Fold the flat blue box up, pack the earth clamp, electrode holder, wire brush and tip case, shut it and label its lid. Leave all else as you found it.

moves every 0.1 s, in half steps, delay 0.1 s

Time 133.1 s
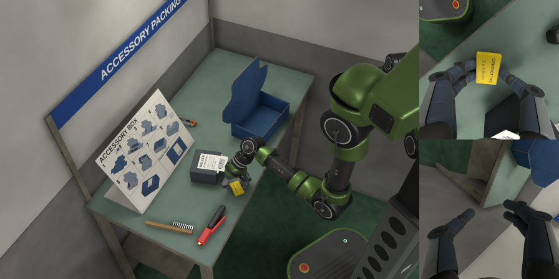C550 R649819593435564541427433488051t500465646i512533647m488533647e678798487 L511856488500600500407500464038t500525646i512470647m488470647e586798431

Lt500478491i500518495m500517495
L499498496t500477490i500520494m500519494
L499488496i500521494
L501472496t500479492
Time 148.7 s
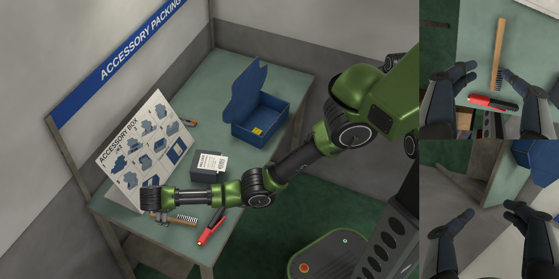C550 R649819593435564541427433488051t500465646i512533647m488533647e678798487 L446846451501600500530500595041t500530646i512472647m488472647e527780435

L508566510t500495500i500506500m500506500
L504542503t500495500i500506500m500506500
L502520500t500495500i500506500m500506500
Lt500495500i500506500m500506500
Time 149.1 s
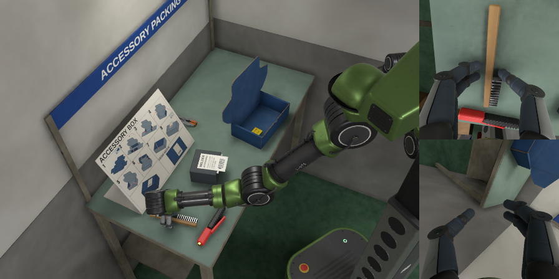C550 R649819593435564541427433488051t500465646i512533647m488533647e678798487 L447856453500600500531500595028t500524646i512479647m488478647e526779435

Lt500495500i500506500m500506500
Lt500494500i500506500m500506500
Lt500494500i500506500m500506500
Lt500494500i500506500m500506500
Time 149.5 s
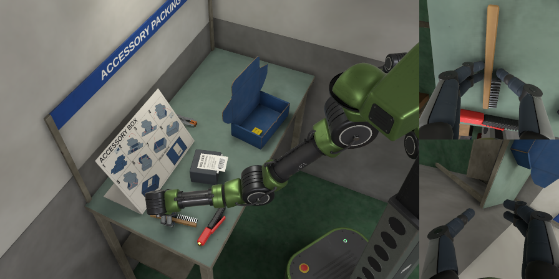C550 R649819593435564541427433488051t500465646i512533647m488533647e678798487 L448856454500600500531500595019t500521646i512485647m488485647e526779436

Lt500493499i500506499m500506499
Lt500493499i500506499m500506499
Lt500493499i500506500m500506500
Lt500497499i500501500m500501500
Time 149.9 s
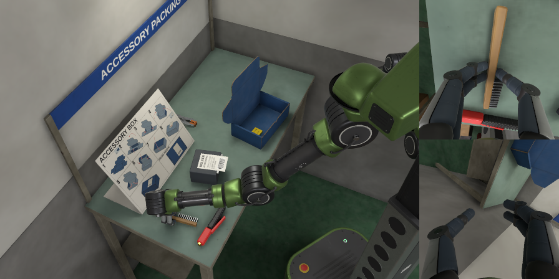C550 R649819593435564541427433488051t500465646i512533647m488533647e678798487 L448856454500600501531499595012t500519646i512491647m488490647e526779436

Lt500488496i500506497m500506497
Lt500480491i500512493m500512493
Lt500474487i500517491m500517491
Lt500475488
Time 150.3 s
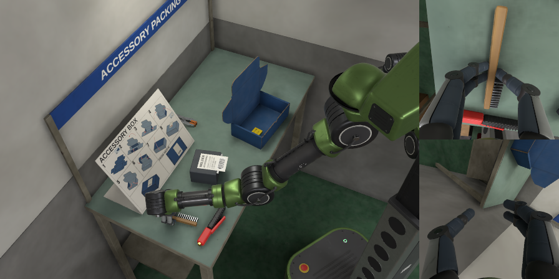C550 R649819593435564541427433488051t500465646i512533647m488533647e678798487 L447856454500600501531499595009t500518645i512492646m488492646e526779435

L503500494t500477489
L503490496
L503472496
L502446498
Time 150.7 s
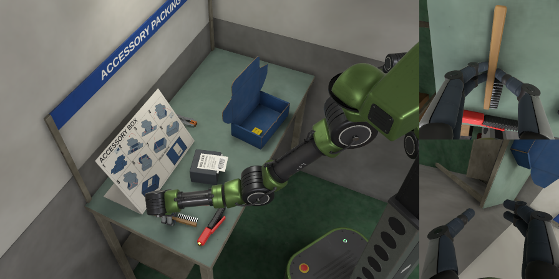C550 R649819593435564541427433488051t500465646i512533647m488533647e678798487 L448856453500600500531500595008t500517645i512492646m488492646e526779435

L502424498
L504412499
L504412499
L502436498
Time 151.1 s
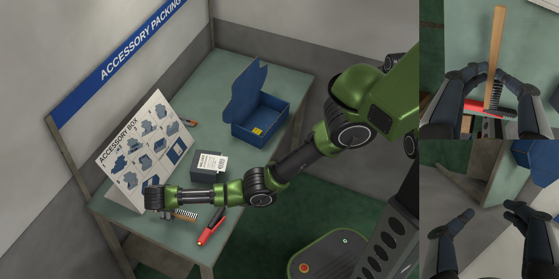C550 R649819593435564541427433488051t500465646i512533647m488533647e678798487 L448844453499600500531500595008t500517645i512492646m488491646e529781435

hold
hold
L502496500
hold
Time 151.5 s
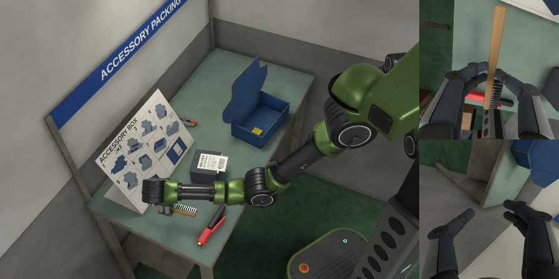C550 R649819593435564541427433488051t500465646i512533647m488533647e678798487 L448838453500600500531500595008t500517645i512492646m488491646e529781435

hold
hold
L513492508499514526500
L525488519499528551500
L538482527497542569500
